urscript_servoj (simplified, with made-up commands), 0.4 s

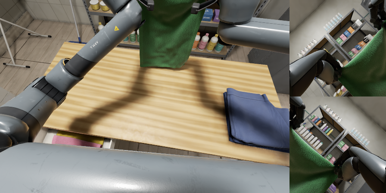R joints 74 77 -79 120 7 -56 93, 671 -161 1229, 64 -4 -76, 76 9 64, 1, tips 16 43 121, 25 59 125, 6 60 126, -13 52 121. L joints 41 29 -33 109 -1 -65 43, 686 67 1223, 63 -4 -78, -76 19 -62, 0, tips 19 -44 120, 25 -62 125, 6 -59 125, -13 -54 121. Torso joints 746. Base. Head 5 62. Camera 114 5 1482, 47 4 -88, 9 -100 0
right: servoj([1.2916, 1.3415, -1.3855, 2.0982, 0.1195, -0.9726, 1.6184])
right: rq_move(254)
right: set_thumb([0.016, 0.043, 0.121])
right: set_index([0.025, 0.059, 0.125])
right: set_middle([0.006, 0.060, 0.126])
right: set_ring([-0.013, 0.052, 0.121])
left: servoj([0.7188, 0.5056, -0.5775, 1.9027, -0.0204, -1.1289, 0.7444])
left: rq_move(255)
left: set_thumb([0.019, -0.044, 0.120])
left: set_index([0.025, -0.062, 0.125])
left: set_middle([0.006, -0.059, 0.125])
left: set_ring([-0.013, -0.054, 0.121])
set_torso([0.746])
set_base([0.000, 0.000, 0.0000])
set_head([0.0855, 1.0801])

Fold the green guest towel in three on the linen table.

right: servoj([1.3375, 1.2561, -1.3467, 1.9131, 0.1153, -0.8939, 1.5788])
right: rq_move(255)
right: set_thumb([0.020, 0.063, 0.111])
right: set_index([0.023, 0.041, 0.117])
right: set_middle([0.006, 0.049, 0.121])
left: servoj([0.8546, 0.4862, -0.5642, 1.7212, -0.0151, -1.0149, 0.7467])
left: set_thumb([0.021, -0.062, 0.111])
left: set_index([0.024, -0.043, 0.118])
left: set_middle([0.006, -0.051, 0.121])
set_torso([0.747])
set_base([0.000, 0.000, -0.0002])
set_head([0.0833, 1.0790])
